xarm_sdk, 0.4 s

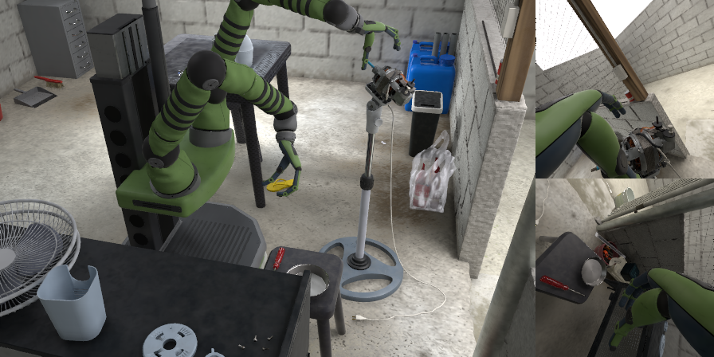R 430 -214 773, -45 -54 -71, 89 -36 -28, 50, tips 15 7 146, 23 72 144, 6 72 144. L 704 203 1075, 26 23 -94, -71 -61 -35, 118, tips 15 27 141, 23 -110 144, 6 -110 144. Camera 788 -1491 1712, -23 79 -56, 96 26 -3
right.set_servo_cartesian([429.8, -214.0, 772.6, -158.2, 40.2, 82.1])
right.set_gripper_position(359)
right.move_thumb(15.4, 7.0, 145.9)
right.move_index(23.1, 72.1, 143.9)
right.move_middle(6.1, 71.7, 143.7)
left.set_servo_cartesian([704.2, 202.7, 1074.9, -159.7, 0.5, -49.2])
left.set_gripper_position(850)
left.move_thumb(15.1, 27.5, 140.9)
left.move_index(23.1, -110.2, 143.8)
left.move_middle(6.1, -110.3, 143.7)

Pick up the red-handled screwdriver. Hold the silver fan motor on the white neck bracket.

right.set_servo_cartesian([432.5, -192.1, 692.6, -175.1, 62.4, 78.7])
right.set_gripper_position(339)
right.move_thumb(15.4, 9.8, 146.0)
right.move_index(23.1, 71.7, 143.8)
right.move_middle(6.0, 72.5, 143.6)
left.set_servo_cartesian([728.4, 235.8, 1052.1, -152.8, -2.6, -34.8])
